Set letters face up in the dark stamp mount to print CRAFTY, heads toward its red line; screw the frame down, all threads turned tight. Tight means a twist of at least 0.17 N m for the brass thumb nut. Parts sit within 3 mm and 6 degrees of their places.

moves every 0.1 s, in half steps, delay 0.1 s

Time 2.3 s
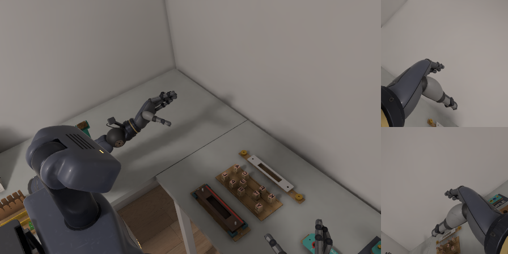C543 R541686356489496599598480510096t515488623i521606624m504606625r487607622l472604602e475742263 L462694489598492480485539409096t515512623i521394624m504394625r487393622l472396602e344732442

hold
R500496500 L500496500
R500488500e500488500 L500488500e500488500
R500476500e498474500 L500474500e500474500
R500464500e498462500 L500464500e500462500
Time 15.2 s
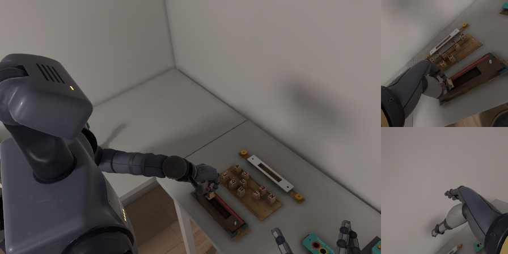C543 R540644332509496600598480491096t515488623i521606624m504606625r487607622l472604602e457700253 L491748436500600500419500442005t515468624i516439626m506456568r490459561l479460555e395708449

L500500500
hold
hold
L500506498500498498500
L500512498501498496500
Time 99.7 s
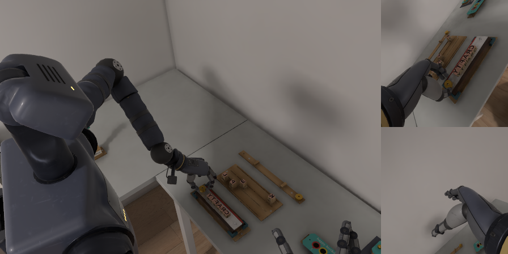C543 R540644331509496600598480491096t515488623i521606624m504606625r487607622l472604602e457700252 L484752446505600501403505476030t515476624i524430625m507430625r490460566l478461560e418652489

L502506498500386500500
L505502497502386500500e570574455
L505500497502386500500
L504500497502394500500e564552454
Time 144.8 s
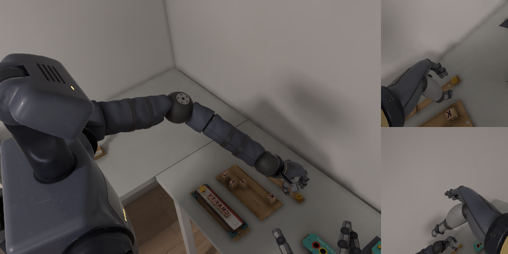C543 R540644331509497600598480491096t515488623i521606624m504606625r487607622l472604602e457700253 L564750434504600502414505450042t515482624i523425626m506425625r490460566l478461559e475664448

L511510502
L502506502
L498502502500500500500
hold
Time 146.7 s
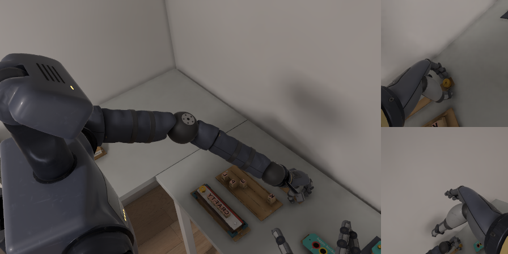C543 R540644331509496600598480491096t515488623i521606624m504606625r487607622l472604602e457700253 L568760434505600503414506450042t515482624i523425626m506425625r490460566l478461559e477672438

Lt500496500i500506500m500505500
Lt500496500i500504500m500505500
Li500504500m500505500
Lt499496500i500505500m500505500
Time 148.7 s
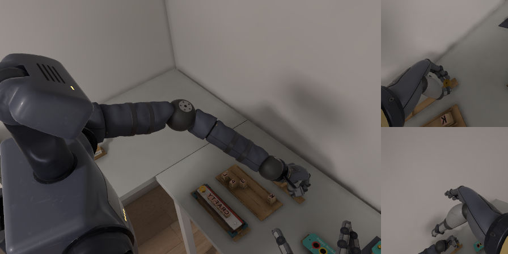C543 R540644331509496600598480491096t515488623i521606624m504606625r487607622l472604602e457700253 L564751432505600503414506449017t515472625i524439626m507440626r490459559l479460554e475665447

L407498458498480500500t501488497i499507498r500499498l500499498e478498533
L405502457500478502500t501487497e480508523
L405504457500478502500i499507497r499499499e484512514
L405506457500478502500m500504499r499499499e486516509
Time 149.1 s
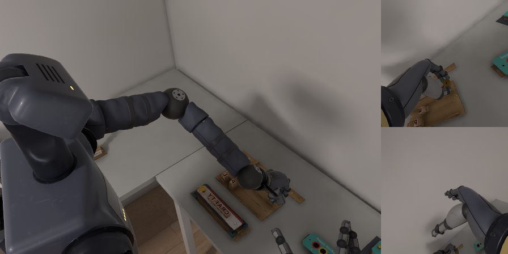C543 R539644331509496600598480491096t515488623i521606624m504606625r487607622l472604602e457700253 L545749424505600504422506438017t515472625i524440626m506440625r490458557l478458551e471663456

L403506457500478502500e489518504
L403504457500478502500e490522500
L412504459500480502500e491526496
L423504465500482500500e492528491
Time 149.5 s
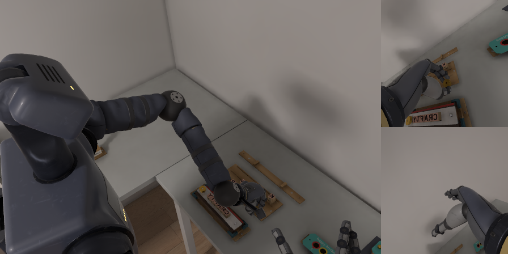C543 R540644332509496600598480491096t515488623i521606624m504606625r487607622l472604602e457700253 L525749415504600504432506427017t515472625i524439625m506440625r490457556l478458551e468667457

L441504472500486500500e494522491
L461504482500492502500t501490497i499507498
L478504490500496502500t501491497i499506498m500504498
Lt501491498m500503499
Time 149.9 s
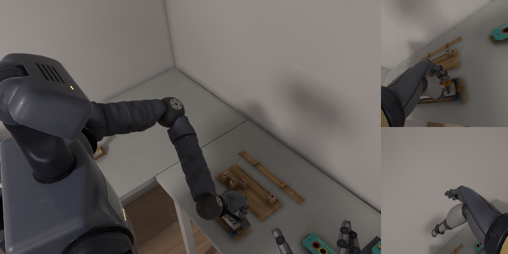C543 R539644331509496600598480491096t515488623i521606624m504606625r487607622l472604602e457700253 L512750410504600505440506420017t515472625i524439625m506440625r490457556l478458551e467672455

L498502500
L500502500
hold
hold
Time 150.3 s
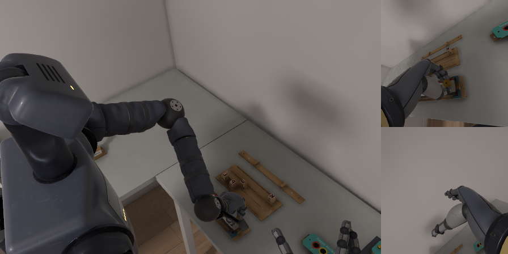C543 R540644331509496600598480491096t515488623i521606624m504606625r487607622l472604602e457700253 L511750409504600505441506420017t515472625i524440625m506440625r490457556l478458551e466672455

hold
L498502500
L496504499
L496508499
L498508500
L500508500
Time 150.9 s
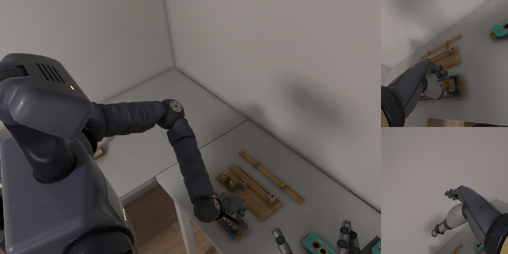C543 R540644331509496600598480491096t515488623i521606624m504606625r487607622l472604602e457700253 L510751409503600505441506420017t515472625i524440625m506440625r490457556l478458551e466673455

L500508500
L500506500
L500504500
L500504500
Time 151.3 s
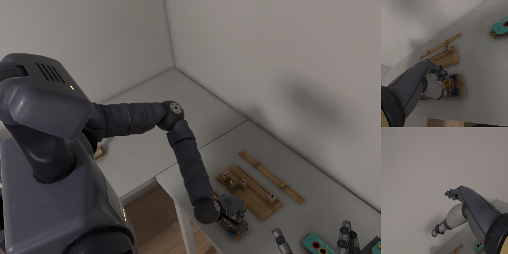C543 R540644331509496600598480491096t515488623i521606624m504606625r487607622l472604602e457700253 L510753409503600505441506420017t515472625i524440625m506440625r490457556l478458551e466674455

hold
hold
L500500500498526500500
L500500500498556500500e493462536
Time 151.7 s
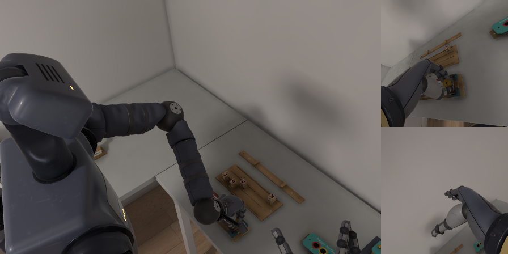C543 R539644331509496600598480491096t515488623i521606624m504606625r487607622l472604602e457700253 L510753409504600505441506420017t514472625i524440625m506440626r490457556l478458551e466674454

L500500500498584500500
L500500500498600500500
L500500500498608500500e454452565
L500500498498610500500t502489497m500504498e447462560
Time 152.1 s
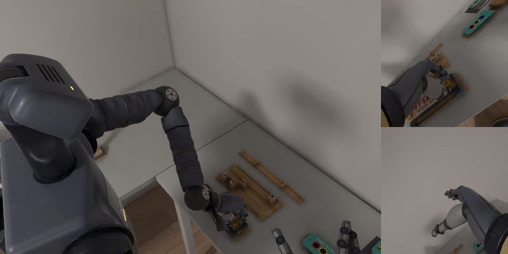C543 R539644332509496600598480491096t515488623i521606624m504606625r487607622l472604602e457700253 L511753409505600502407505464017t515472625i524440625m506440625r490457556l478458551e462664465

L500500498498612500500t502488497i498507498e459462546
L500500498498610498500t502487497m500505498
L501500496498610498500i498508498
L501500496498610498500
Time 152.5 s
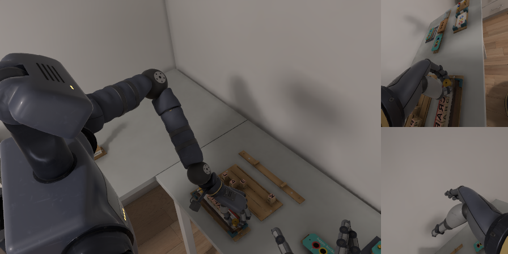C543 R539644332509497600598480491096t515488623i521606624m504606625r487607622l472604602e457700253 L511753409504600498410505543017t516471624i523439626m506440625r490457556l478458551e455655474

L500498498498610500500t500488496e562450454
L500498498498610500500
L499500496498610500500e541518454
L499498496498610500500e530550459
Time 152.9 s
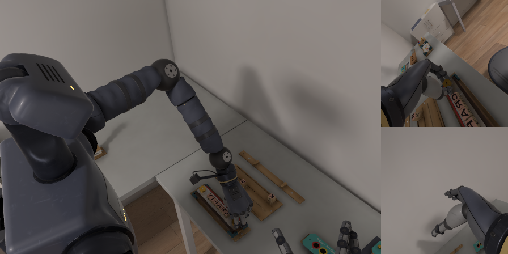C543 R540644331509496600598480491096t515488623i521606624m504606625r487607622l472604602e457700253 L511753409502600495470505595017t516472624i523439626m506441625r490457556l478458551e467644465

L498500498500610500500e523564456
L498500500500610500500e529564443
L498500498500610502500e530562430
L500500498502606502500e533552424
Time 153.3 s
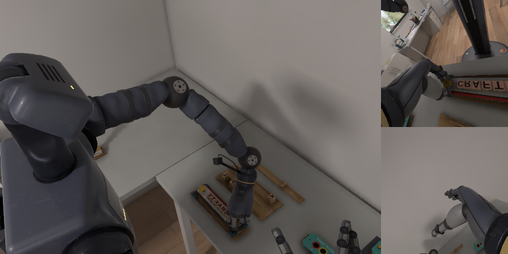C543 R540644332509497600598480491096t515488623i521606624m504606625r487607622l472604602e457700253 L510753409498600494550506586017t516472624i523439626m506441625r490457556l478458551e473656456

L500500498500590500500
L500500498500570500500
L498500498500540500500t499488497m500503498
L500500498500514500500t499489498i500507498m500503499
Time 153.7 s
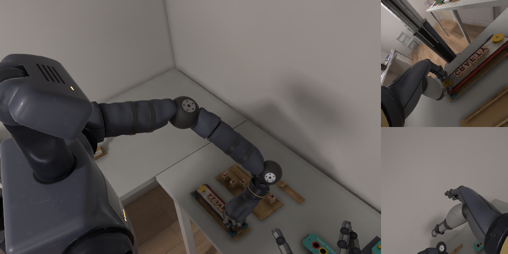C543 R540644331509496600598480491096t515488623i521606624m504606625r487607622l472604602e457700253 L510753409495600497593506537016t516472624i523439626m506441625r490457556l478458551e479662442

Lt498491498i500506498m500502499
hold
hold
Lt500491498
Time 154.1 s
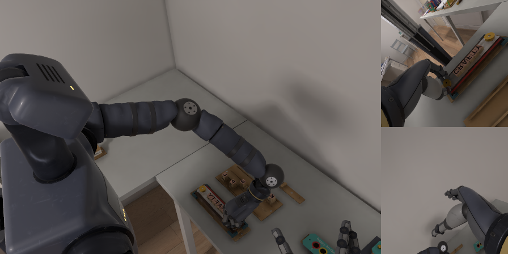C543 R540644332509496600598480491096t515488623i521606624m504606625r487607622l472604602e457700253 L510753409495600498595506531017t514472624i524439626m506440625r490457556l478458551e480662440

L498500498
hold
hold
hold
L502500500500494500500t500495499i499503499m500501499
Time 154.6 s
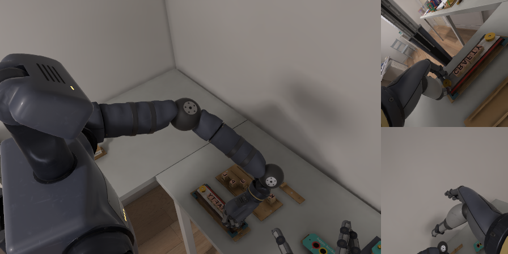C543 R540644332509496600598480491096t515488623i521606624m504606625r487607622l472604602e457700253 L510753409495600498595506531017t514472624i524440626m506440625r490457556l478458551e480662441

L504500499500482500500t500499500i500501500m500501500
L502500500500458500500t500502500i500499500m500499500
L500500502500432500500t500503500i500498500m500498500
L501500504500412502500t500504500i500496500m500496500
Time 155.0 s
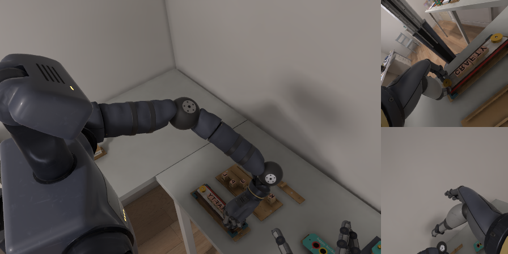C543 R540644331509496600598480491096t515488623i521606624m504606625r487607622l472604602e457700253 L510753408495600497589506545019t514473625i524438626m506439626r490457556l478458551e478663443

L501500504500402500500t501506500i500491500m500491500r500501502l500501501
L498500502500398500500t501502500i499492499r501503503l500500503
L498498502500396500500t501500500i499496500m500495500r500502506l500501504
L498498500500396500500i500499500m500499500r500501504
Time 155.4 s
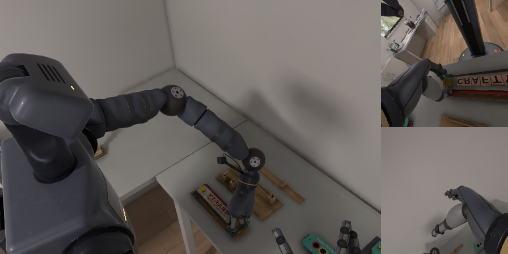C543 R540644332509496600598480491096t515488623i521606624m504606625r487607622l472604602e457700253 L511754409497600495539505592032t514478624i524431626m506431626r490459558l478459552e468662460

L496498501500396500500i500501500r500500503l501503504
L496500501500402500500r500500502l501502503
L498498498500408498500r500500502l501501503
L499498496500420498500r500500502
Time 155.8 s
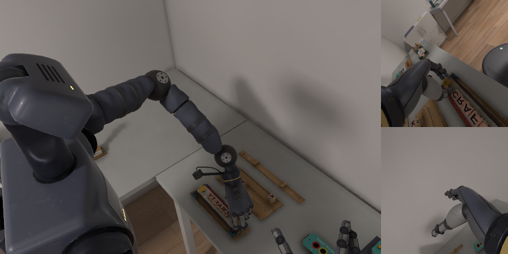C543 R539644332509496600598480491096t515488623i521606624m504606625r487607622l472604602e457700253 L510753409501600495465505594032t515477624i524430625m506430626r490460562l478461557e458655472

L502498498498434498500r500500502l500500502e552434465
L502500502500442500500r500500502e530472475
L500500502502440500500e514496487
L500500502502424500500e500522498
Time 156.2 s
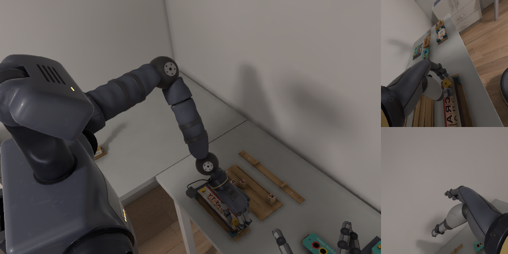C543 R540644331509496600598480491096t515488623i521606624m504606625r487607622l472604602e457700253 L510753408504600495423506564032t515477624i524430625m506430626r490460565l478461560e466642467

L498500500500406500500e480562510
L498502498500398502500e460602515
L498502500502396502500e463618498
L498502502502396502500
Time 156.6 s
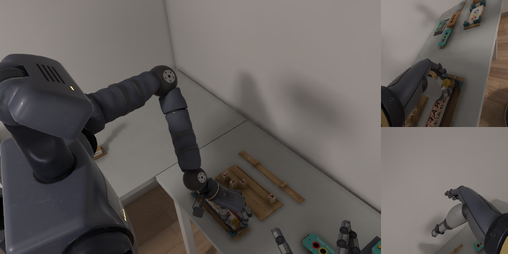C543 R539644332509496600598480491096t515488623i521606624m504606625r487607622l472604602e457700253 L510753408505600498400505505032t515477624i524430625m506430626r490460566l478461560e462654469

L500500500500398500500
L502498498500406500500e521564443
L503500495502418500500
L504500497502446500500
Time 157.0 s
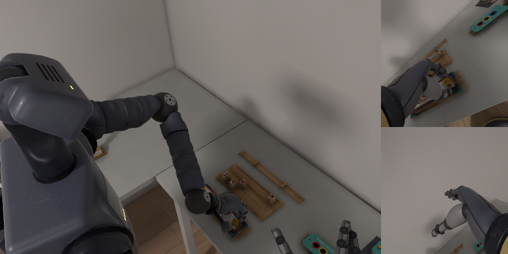C543 R540644332509496600598480491096t515488623i521606624m504606625r487607622l472604602e457700253 L509753409503600502423504437032t515477624i524430625m506430626r490460566l478461560e462672460

L502500500502474498500
L500500502
hold
hold
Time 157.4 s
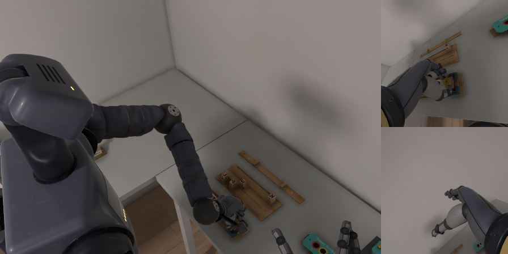C543 R540644331509496600598480491096t515488623i521606624m504606625r487607622l472604602e457700253 L509753409503600504441505419032t515477624i524430625m506430626r490460566l478461560e463677455

hold
hold
hold
hold
